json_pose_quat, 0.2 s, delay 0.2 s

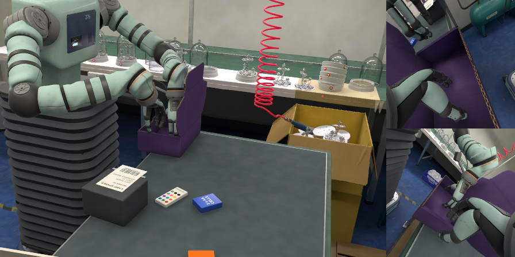R 455 -210 929, 1 0 -100, 21 98 0, 32, tips 12 17 104, 18 61 105, 3 61 105. L 456 -58 855, -16 28 -95, -44 84 32, 64, tips 13 -1 105, 18 -78 105, 4 -78 105. Base. Camera 899 -1275 1416, -26 88 -39, 95 30 4
{"right": {"position": [0.455, -0.210, 0.929], "rotation": [0.004, 0.105, 0.994, 0.001], "gripper": 0.032, "thumb": [0.012, 0.017, 0.104], "index": [0.018, 0.061, 0.105], "middle": [0.003, 0.061, 0.105]}, "left": {"position": [0.456, -0.058, 0.855], "rotation": [0.043, 0.235, -0.958, -0.157], "gripper": 0.064, "thumb": [0.013, -0.001, 0.105], "index": [0.018, -0.078, 0.105], "middle": [0.004, -0.078, 0.105]}, "base": [0.000, 0.000, 0.000]}

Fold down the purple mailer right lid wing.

{"right": {"position": [0.455, -0.215, 0.936], "rotation": [-0.029, 0.148, 0.988, 0.038], "gripper": 0.051, "thumb": [0.012, 0.006, 0.104], "index": [0.018, 0.073, 0.105], "middle": [0.003, 0.073, 0.105]}, "left": {"position": [0.456, -0.055, 0.847], "rotation": [0.045, 0.234, -0.956, -0.170], "index": [0.017, -0.075, 0.106], "middle": [0.004, -0.079, 0.106]}}
